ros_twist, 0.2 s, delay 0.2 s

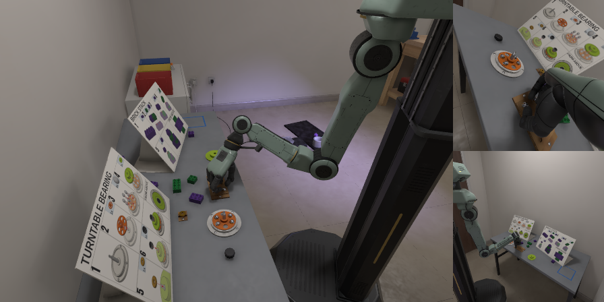R 494 122 22, 0 0 -100, 46 89 0, 10, tips 22 36 129, 24 77 131, 8 52 89, -13 48 80. Base. Camera 268 847 716, 23 -79 -56, -96 -28 0

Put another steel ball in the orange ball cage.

twist: {linear: {x: 0.001, y: 0.000, z: -0.010}, angular: {x: 0.00, y: 0.00, z: 0.00}}
gripper: {position: 0.002}
thumb: {thumb_x: 0.000, thumb_y: 0.024, thumb_z: 0.000}
index: {index_x: 0.000, index_y: -0.015, index_z: 0.000}
middle: {middle_x: 0.000, middle_y: 0.000, middle_z: 0.000}
ring: {ring_x: 0.000, ring_y: 0.000, ring_z: 0.000}
cmd_vel: {linear: {x: 0.000, y: 0.000}, angular: {z: 0.00}}
